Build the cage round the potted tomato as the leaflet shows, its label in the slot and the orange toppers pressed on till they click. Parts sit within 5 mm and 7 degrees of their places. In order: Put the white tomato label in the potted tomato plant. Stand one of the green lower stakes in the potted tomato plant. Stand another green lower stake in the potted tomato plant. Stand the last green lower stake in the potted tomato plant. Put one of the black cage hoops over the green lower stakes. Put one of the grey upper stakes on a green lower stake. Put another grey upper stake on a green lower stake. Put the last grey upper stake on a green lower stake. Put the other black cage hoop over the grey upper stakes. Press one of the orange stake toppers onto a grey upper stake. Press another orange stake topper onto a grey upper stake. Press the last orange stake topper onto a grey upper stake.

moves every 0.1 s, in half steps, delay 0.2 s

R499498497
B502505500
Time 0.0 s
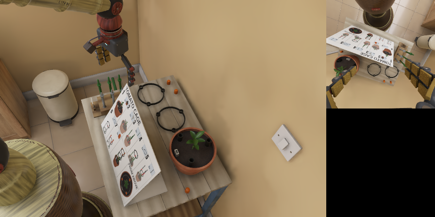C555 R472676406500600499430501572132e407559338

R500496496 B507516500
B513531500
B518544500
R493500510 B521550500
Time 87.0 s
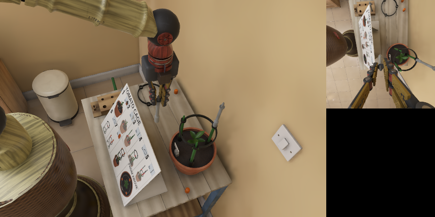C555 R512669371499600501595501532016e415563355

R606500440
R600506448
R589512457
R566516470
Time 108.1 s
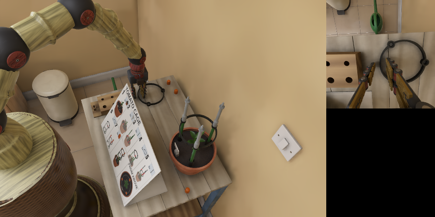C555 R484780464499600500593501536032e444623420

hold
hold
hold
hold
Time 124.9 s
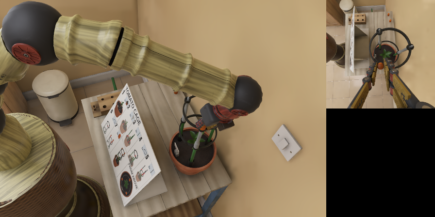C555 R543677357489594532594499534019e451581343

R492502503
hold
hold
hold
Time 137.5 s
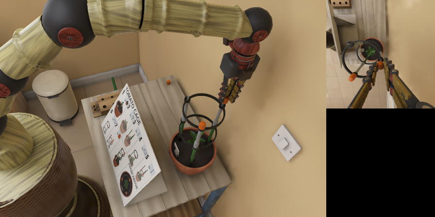C555 R563672380500600500594500535019e459588362

R496518500
R496512500
R496512500
R496518500
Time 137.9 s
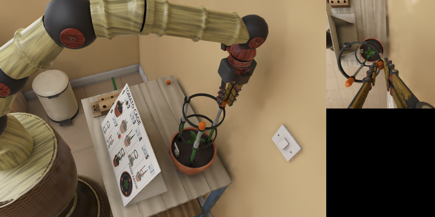C555 R563677380500600500594500535019e459589362

R496524500
R496528500499502502500
hold
hold
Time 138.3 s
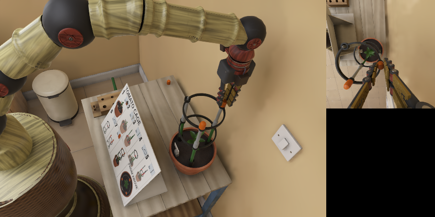C555 R563677380502600501594498535019e459589362

R494522499
R494516499
R494512499
R492506499
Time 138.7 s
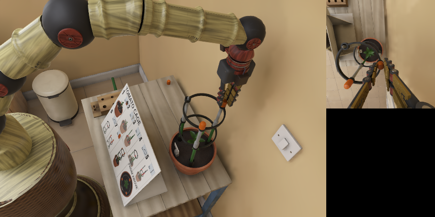C555 R563677381502600500594498534019e460589363

hold
R492506499
hold
hold
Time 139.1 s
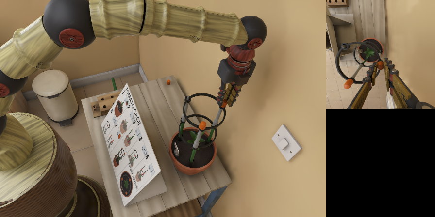C555 R563677380501600500594499534019e459589362

R496496500500500500500
hold
hold
hold
R494496499500500500529
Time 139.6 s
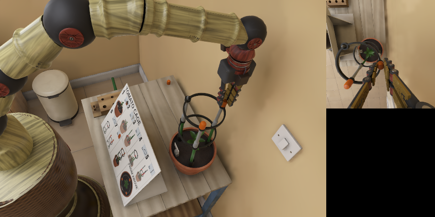C555 R563677381501600501594499534019e459589362

hold
hold
hold
hold
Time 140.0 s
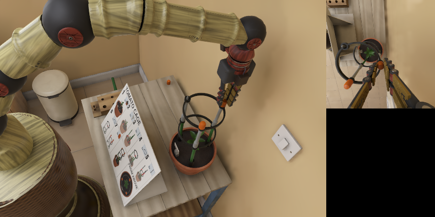C555 R563677380501600501594498534021e459588362

hold
hold
hold
hold
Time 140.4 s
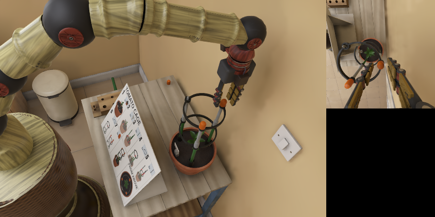C555 R563677380501600501594499534048e459589362

R496490500499500502500
R496482500
R492470503
R486458511
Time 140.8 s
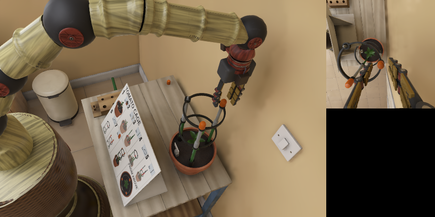C555 R562676380500600500594500534048e459589362

R473462536
R458478565
R447502586
R444518597
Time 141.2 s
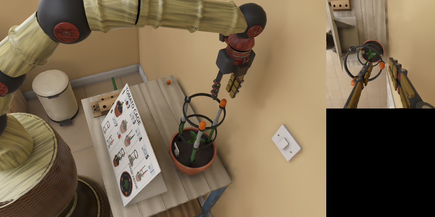C555 R559670385500600500594500534048e457586364

R445532598
R451540596
R454548593
R455554592
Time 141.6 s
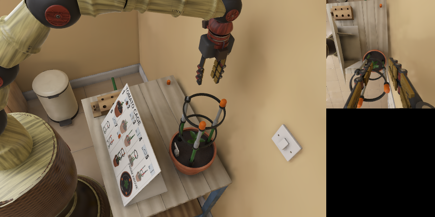C555 R548676407501600500594500534048e450583373

R458560591
R463562589
R464568587
R465570583
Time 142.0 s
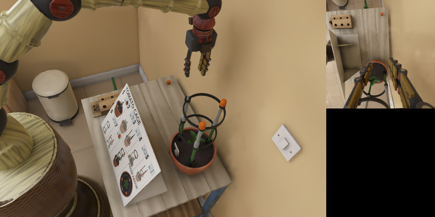C555 R540689425500600500594500534048e449586382

R468572582
R471576581
R473578580
R474578578
